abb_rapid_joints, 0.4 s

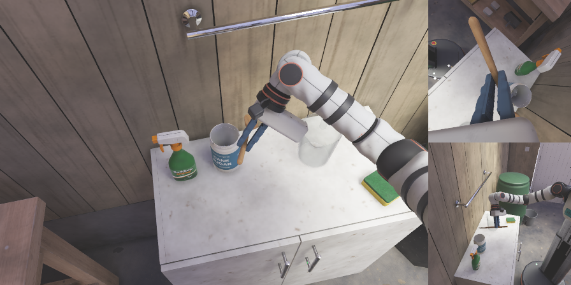R joints 25 47 89 83 -96 83, 481 -310 279, 24 59 -77, 91 14 39, 10. Torso joints 912. Camera 252 61 900, 38 -44 -82, -82 -56 -8
MoveAbsJ [25.3,47.0,89.1,82.9,-96.3,83.4], vmax, fine, tool0;
g_MoveTo 10.5;
Set_torso [911.7];

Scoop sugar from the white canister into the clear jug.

MoveAbsJ [34.3,39.4,84.7,73.5,-92.4,98.4], vmax, fine, tool0;
g_MoveTo 0.0;
